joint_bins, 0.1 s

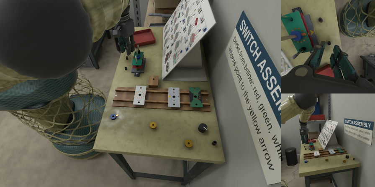R joints 120 22 73 125 -69 -71 38, 494 71 54, -1 0 -100, -84 54 1, 26. Torso joints 426. Camera 643 -550 521, -11 59 -80, 99 7 -8

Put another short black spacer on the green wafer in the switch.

126 127 126 128 126 130 128 44 128
